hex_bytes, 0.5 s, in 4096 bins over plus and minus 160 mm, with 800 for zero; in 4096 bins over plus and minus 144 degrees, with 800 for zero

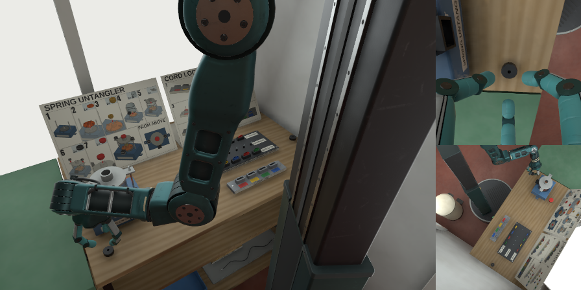R -311 685 496, 0 100 0, 9 0 -100, 42, tips 0 -29 153, 25 15 152, -25 15 152. Base. Camera 759, 0 60 80, 100 0 0

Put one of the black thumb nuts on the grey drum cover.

802810903800800800B7E800800800800800800800800800800800800
